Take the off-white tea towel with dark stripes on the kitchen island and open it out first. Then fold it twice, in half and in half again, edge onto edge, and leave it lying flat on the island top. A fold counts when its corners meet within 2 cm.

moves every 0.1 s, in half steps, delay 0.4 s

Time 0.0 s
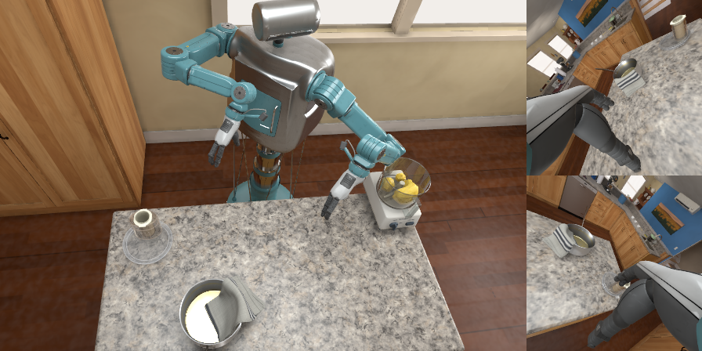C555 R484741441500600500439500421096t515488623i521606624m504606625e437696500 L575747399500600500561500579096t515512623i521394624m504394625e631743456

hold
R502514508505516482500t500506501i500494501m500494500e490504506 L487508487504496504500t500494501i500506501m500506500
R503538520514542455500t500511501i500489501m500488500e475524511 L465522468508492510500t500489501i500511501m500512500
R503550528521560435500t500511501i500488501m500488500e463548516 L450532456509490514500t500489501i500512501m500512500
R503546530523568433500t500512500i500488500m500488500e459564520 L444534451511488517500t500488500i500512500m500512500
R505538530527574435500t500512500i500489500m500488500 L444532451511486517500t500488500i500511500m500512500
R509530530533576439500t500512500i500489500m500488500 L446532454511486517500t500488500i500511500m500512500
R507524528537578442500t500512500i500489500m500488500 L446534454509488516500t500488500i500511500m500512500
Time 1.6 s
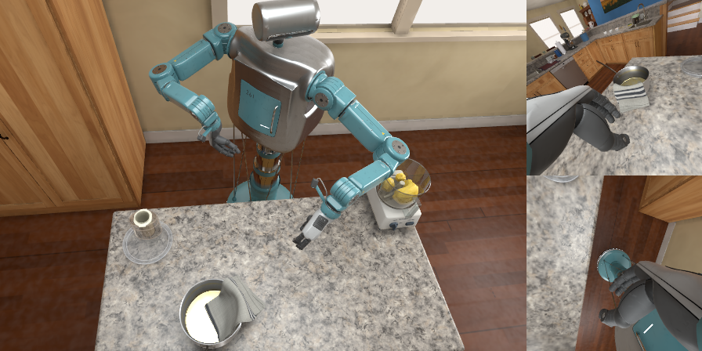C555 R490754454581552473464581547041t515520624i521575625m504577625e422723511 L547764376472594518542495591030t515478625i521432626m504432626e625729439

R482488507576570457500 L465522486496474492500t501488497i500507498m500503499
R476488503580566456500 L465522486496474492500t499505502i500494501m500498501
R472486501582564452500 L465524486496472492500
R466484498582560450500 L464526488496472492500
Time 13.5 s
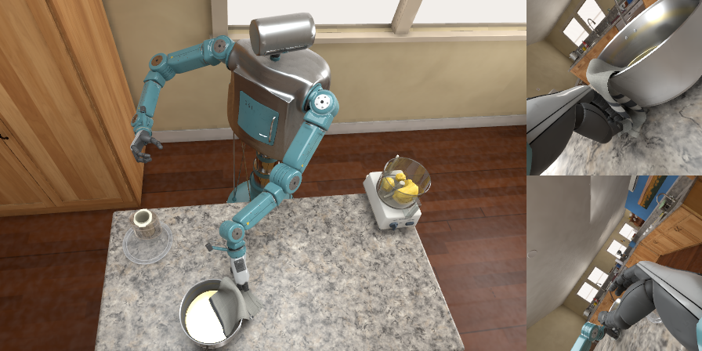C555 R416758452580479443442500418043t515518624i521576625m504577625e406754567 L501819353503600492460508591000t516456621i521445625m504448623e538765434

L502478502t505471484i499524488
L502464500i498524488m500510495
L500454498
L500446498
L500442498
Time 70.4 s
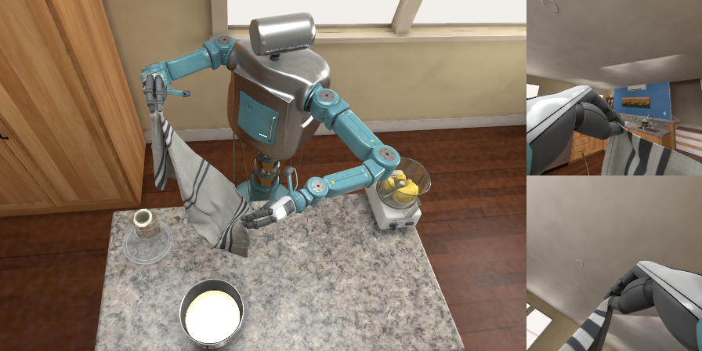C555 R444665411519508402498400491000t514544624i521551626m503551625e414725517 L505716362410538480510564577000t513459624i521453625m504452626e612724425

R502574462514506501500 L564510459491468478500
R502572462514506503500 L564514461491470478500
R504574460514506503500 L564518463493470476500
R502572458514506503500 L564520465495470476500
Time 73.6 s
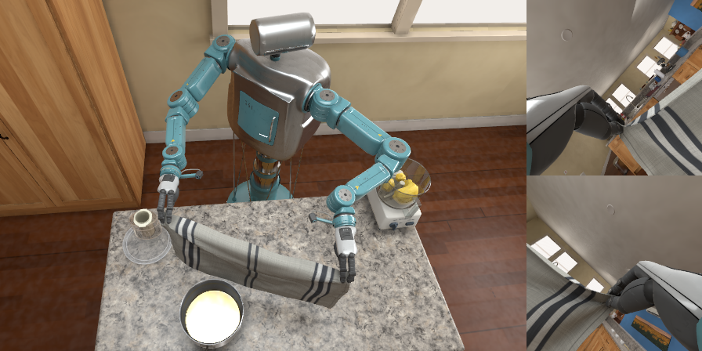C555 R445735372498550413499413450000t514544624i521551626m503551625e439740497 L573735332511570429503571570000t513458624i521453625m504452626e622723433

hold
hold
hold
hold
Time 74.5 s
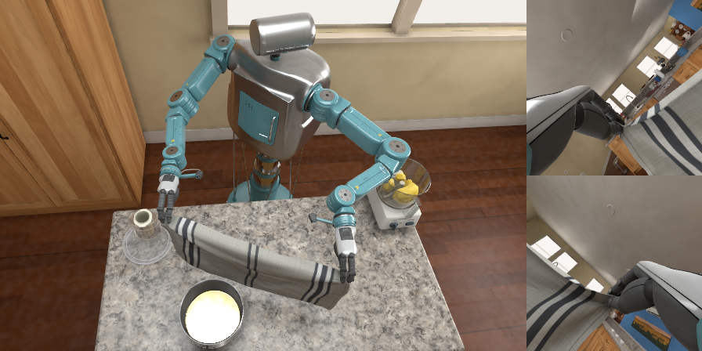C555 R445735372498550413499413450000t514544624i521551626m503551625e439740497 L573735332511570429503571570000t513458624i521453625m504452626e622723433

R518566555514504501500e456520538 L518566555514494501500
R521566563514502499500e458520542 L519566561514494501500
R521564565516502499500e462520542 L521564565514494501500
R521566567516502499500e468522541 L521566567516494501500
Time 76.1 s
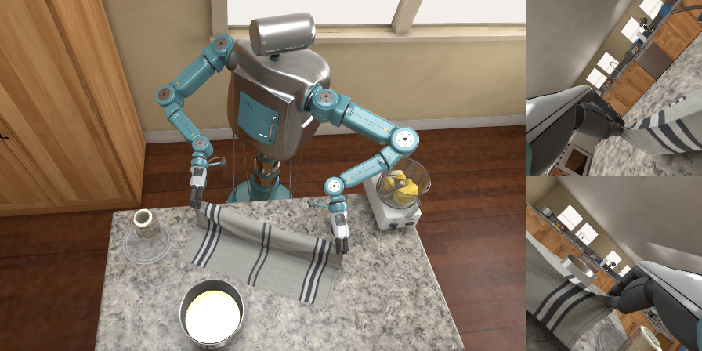C555 R459786415494578438493437422000t514545624i521551626m503551625e420759524 L587786375519589459490543590000t513458624i521452625m504451626e635724449

R516560547514500499500 L516560547512494501500
R514560545512500499500 L516560547512494503500
R514560545512500499500e505518520 L514560545510496502500
R514556543512500499500e505514516 L514558543510496500500
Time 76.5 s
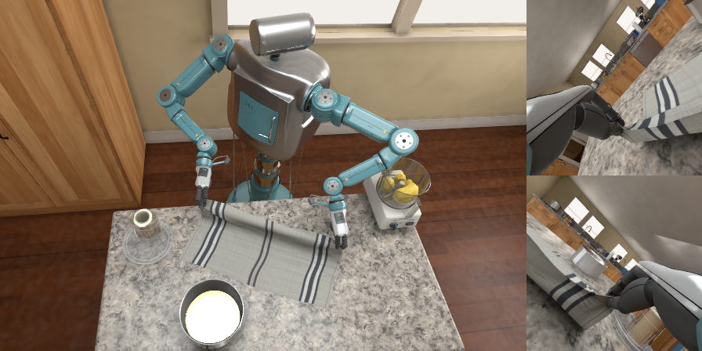C555 R462799425495583445492445417000t514545624i521551626m503551625e420764528 L590799386519592466487536592000t513458624i521452625m504451626e635724449

R509536526m502487493e504510510 L509536526
R504514510504500500500 L504512510504498500500
hold
hold
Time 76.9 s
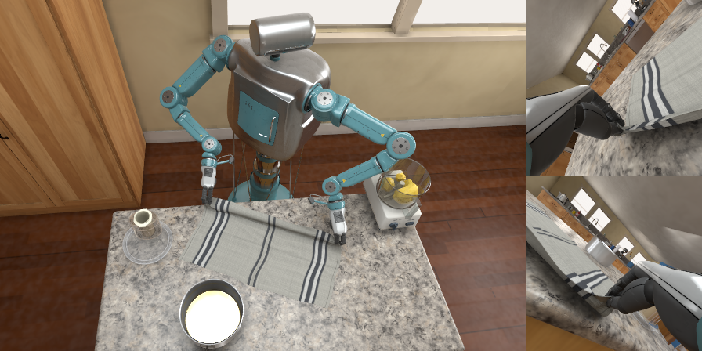C555 R466812436495588453492453412000t514545624i521551626m503551625e421769534 L593812396519595474483529594000t513458624i521452625m504451626e634726446

hold
hold
R498462496504502500500 L500466496502502502500
R498428492508502498500 L500430492504504502500
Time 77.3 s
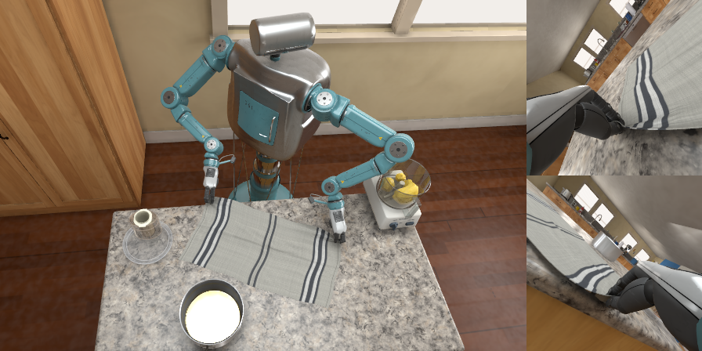C555 R467817439496590456491456411000t514545624i521551626m503551625e422770535 L594817400519596477482526595000t513458624i521452625m504451626e633726445

R500412492512502499500e477446467 L502416492504504504500
R500416492512502499500e482444465 L500418492504504504500
R498418490510502500500e483444467 L499418488e526484555
R499420488510500500500e487446469 L499420488502502502500
R497420486510500498500e489448469 L497422488502502504500
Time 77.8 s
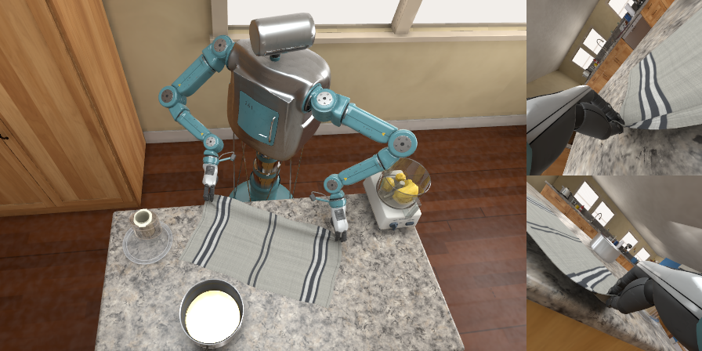C555 R467810438496591459490459410000t514545624i521551626m503551625e420766533 L594810399518596479483524595000t513458624i521452625m504451626e636723450

R497428486508500498500e493452474 L497430488502504502500
R498456492e497468484 L498456492
R498482496 L500484496
hold
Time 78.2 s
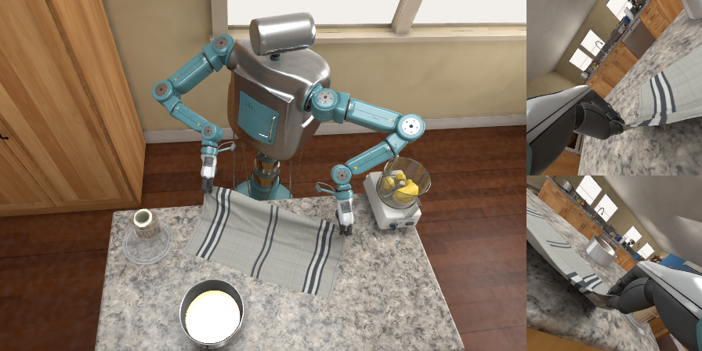C555 R466792437496594466489466407000t514545624i521551626m503551625e416754526 L594792397515597480484522596000t513458624i521452625m504451626e642719462

hold
hold
hold
hold
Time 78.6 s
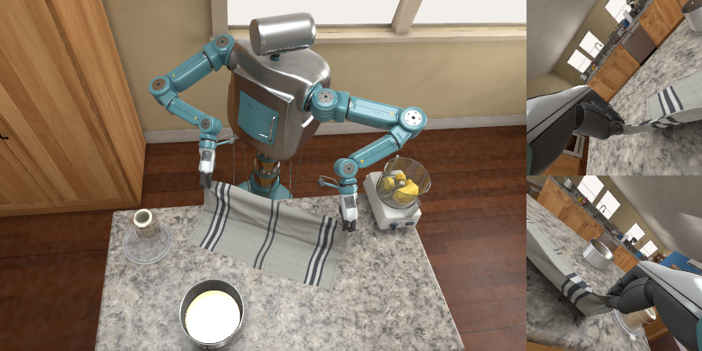C555 R466782435496595469489469405000t514545624i521551626m503551625e415747522 L594782395514597481486521597000t513458624i521452625m504451626e643718466

hold
hold
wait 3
R489516469506502500500 L493514472506508504500
R481532441512506499500 L487530443512516509500
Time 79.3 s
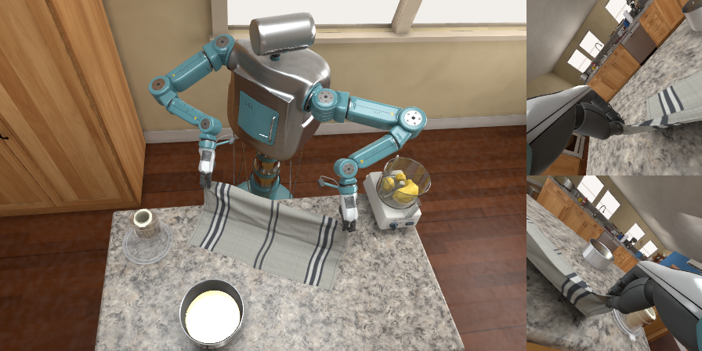C555 R466782435496595469489469406000t514545624i521551626m503551625e415748522 L594782395514597481486521597000t513458624i521452625m504451626e643718466

R477540425514508499500 L483540427516518509500
R477542427512506499500 L483542429514518509500
R477540439508506498500 L485540441510516506500
R480540449506506498500e531502469 L488538449508514506500
R484542453504504498500e531504469 L490542452508512504500
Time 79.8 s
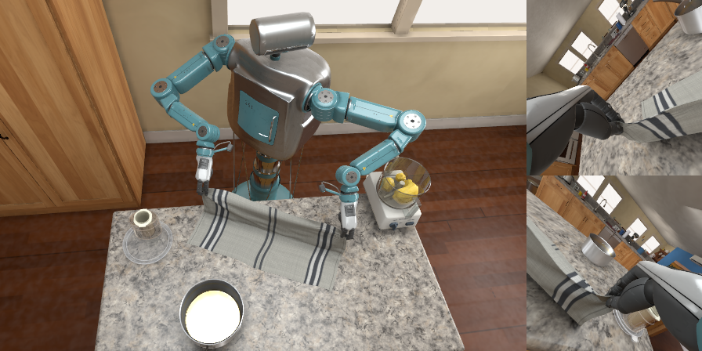C555 R463787427496597475486475404000t514545624i521551626m503551625e418748519 L592787388509599485492515599000t513458624i521453625m504451626e642719462

R484544453504504500500 L490544454508510504500
R484544457504506500500 L490544458508510504500
R486542463504506500500 L490542462506512504500
R489544469 L491542468504510502500
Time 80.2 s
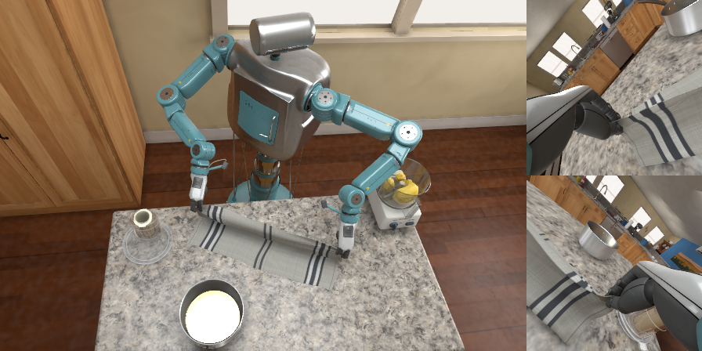C555 R459795415497598481482481403000t514545624i521551626m503551625e425748511 L588795375503600493503507600000t513458624i521453625m504451626e637721452

R491544474502502500500 L493542472504506500500
R491542478502502500500 L495542478502506500500
R493540482 L497540484502506500500
R495540486502502500500 L497538486
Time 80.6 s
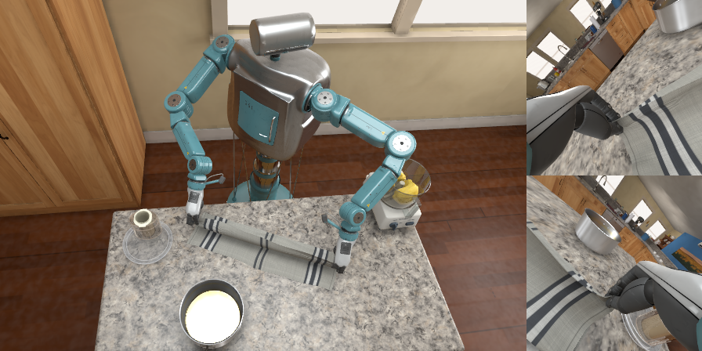C555 R456804406497599484479484404000t514544624i521551626m503551625e433750505 L586805367500600498511502599000t513458624i521453625m504451626e631724443

R495536488 L497536488500504500500
R496522494 L498522492500504500500
hold
L500500500
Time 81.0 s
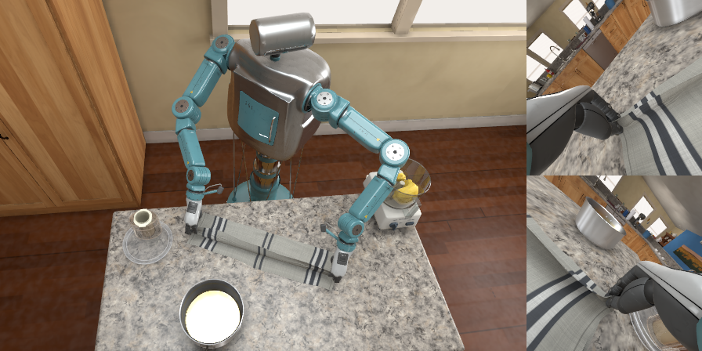C555 R455814402497599486478485404000t514544624i521551626m503551625e441753501 L585814362499600500515500599000t513458624i521453625m504451626e626727437

hold
Ri497475487
Rt505528485i497480490m502492495 Lt506470485i497518490m501510493
R500500500t503506496i499497497m501504498 L502498500t504491495i499500498m500495498
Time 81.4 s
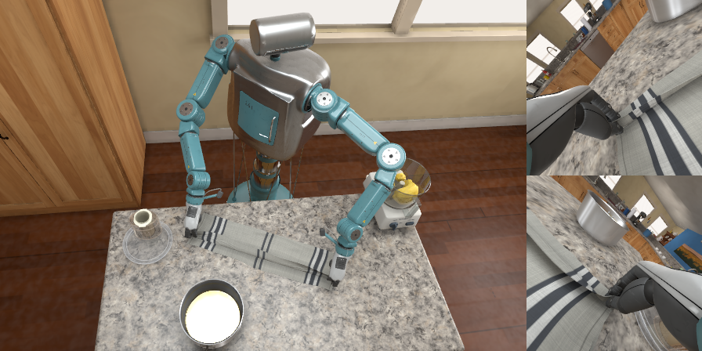C555 R454817400497599486477486404000t514544624i521551626m503551625e445755499 L584817361499600500516500599000t513458624i521453625m504451626e624729435

Rt501484500i500513500m501516500 Lt502512500i501484501m501483499
Rt501480501i499518501m500517500 Lt502518501i500480501m501484500
Rt502478501i499519499m500514500 L500500500t502520501i499480500m502485500
Rt501490500i499509499m500506500 Lt501510500i499490500m501493500
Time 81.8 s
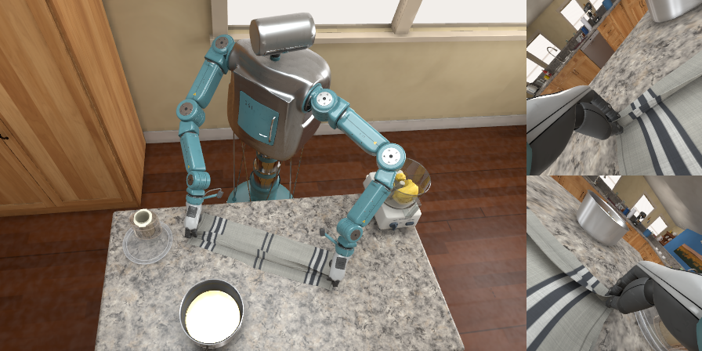C555 R454817401497599486477486404000t514544624i522551626m504551625e445755499 L584818361500600500516500599000t513458624i521452625m502451626e624729434

Rt500497500i500502499m500501500 Lt500503500i500497500
Rt500501500 Li500501500
Lt500499500
Rt500503500i500501500
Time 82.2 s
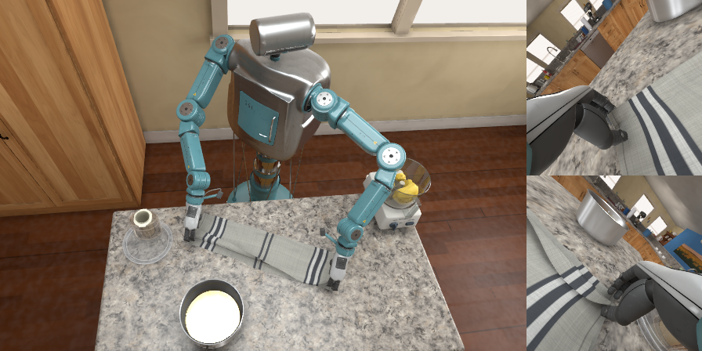C555 R454817400496599487477486404029t515524624i521569625m504569625e445755499 L584817361500600500516500599028t515475624i521431625m504432625e624729435

Rt500509499i500497500m500498500
Rt500499500i500501500m500501500
R498498492494500502500t500498500i500500501m500500501 L496500492496500500500
R495498482486500503500t500496501 L493500482492500502500
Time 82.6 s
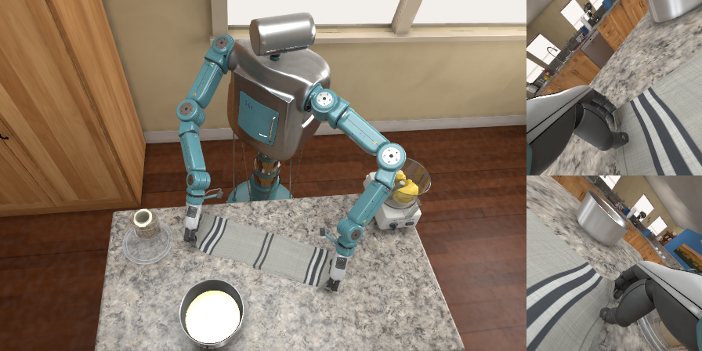C555 R454817400496599486477486404030t515524624i521569625m504569625e445755499 L584817361500600500516500599030t515476624i521431625m504431625e624729435

R491498476480500503500 L491498476488502501500
R491496476478502505500 L491498474486502501500
R491496476478502505500m500500499 L491498474488502501500
R491496476478500505500 L493498474488502501500
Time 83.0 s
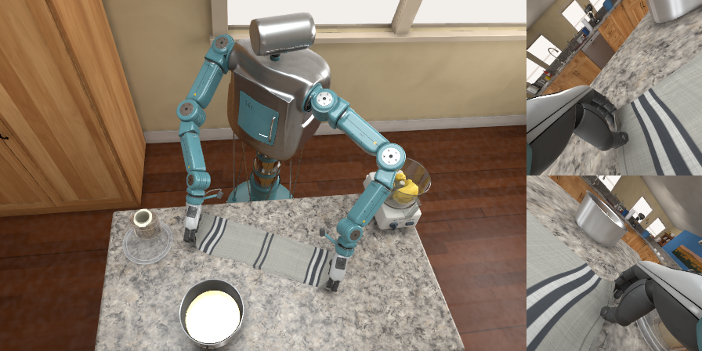C555 R454817399496599483477483404028t515526624i521569625m504569626e445755499 L584817360499600499516502599029t515475624i521431625m504431625e623730434

R495482482482500503500 L495486480490506502500
R500464494488500503500e478494507 L496468492496512502500
R500450502492500502500 L500454498498516502500
R498448506494500502500 L502452500500516500500
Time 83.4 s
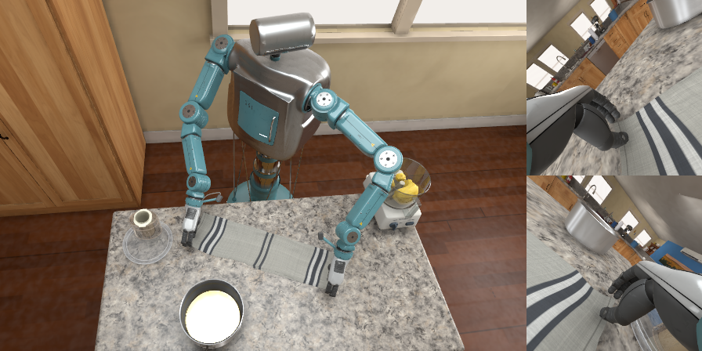C555 R452816393492595468477467408029t515525625i521569626m504569625e448757500 L582817354498599490518510598029t515475624i521431625m504431625e622731433

R493448512494500502500 L500462504498522496500
R491448520494500502500 L502478510498528492500
R487452527494502502500 L503486514498532490500
R485454531 L503486516498534490500
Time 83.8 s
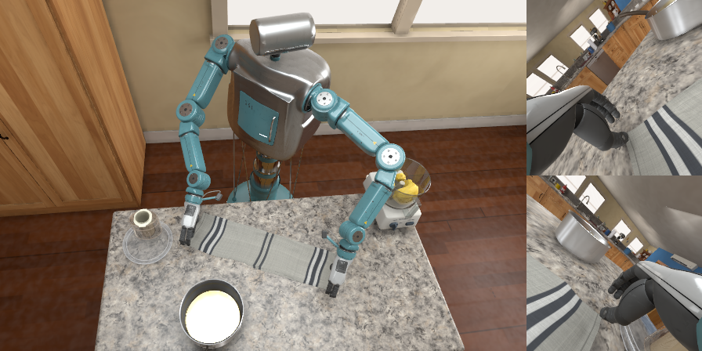C555 R451808392491591460478459411029t515525625i521569626m504569625e444757501 L581810352496599486526514596029t515475624i521431625m504431625e623730434

R480458537496502500500 L503486516496534490500
R476458543496502502500e450488538 L503488516496534490500
R474460547496504502500e450486540 L503488516497534488500
R474458549496504502500 L503488516497534488500
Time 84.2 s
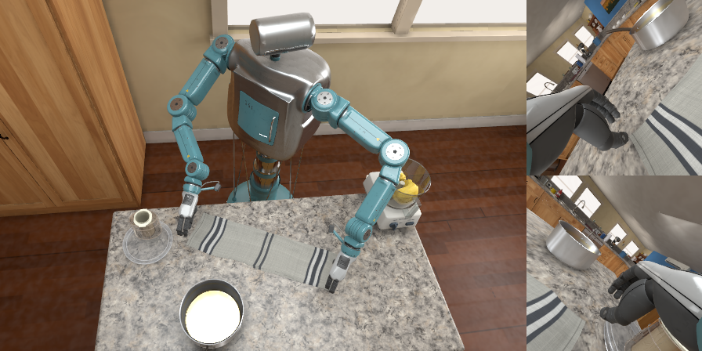C555 R449797396489589456478455413029t515525625i521569626m504569625e435755506 L582805354499599486546513588029t515475624i521431625m504431625e626727437

R476460549496504500500 L503490516498534490500
R474456547496502502500 L503490514498536490500
R474458547496502502500 L503492514498536490500
R474458549496504502500 L503494514498534492500
